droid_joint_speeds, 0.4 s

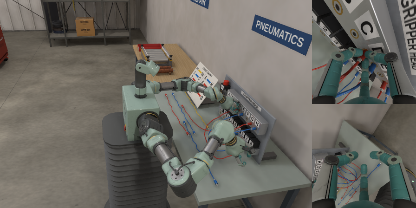R joints 145 85 -119 124 -124 95 10, 450 -432 328, 61 0 -79, -79 0 -61, 32, tips 0 -24 146, 21 12 147, -20 12 147. L joints 83 20 -76 94 65 -101 -78, 698 65 257, 81 2 -59, 59 1 81, 10, tips 0 10 143, 14 -4 144, -14 -4 144. Torso joints 406. Base. Camera -152 -1137 1112, 20 83 -52, 98 -21 4

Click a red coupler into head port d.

[0.00, 0.00, 0.00, -0.01, 0.00, -0.01, 0.00, 0.78, 0.000, 0.000, 0.000, 0.000, 0.000, 0.000, 0.000, 0.000, 0.000, 0.00, 0.01, 0.00, 0.05, 0.02, -0.05, 0.04, 0.88, 0.000, 0.012, 0.001, 0.010, -0.004, 0.003, -0.010, -0.005, 0.003, 0.000, -0.001, 0.000, 0.001]
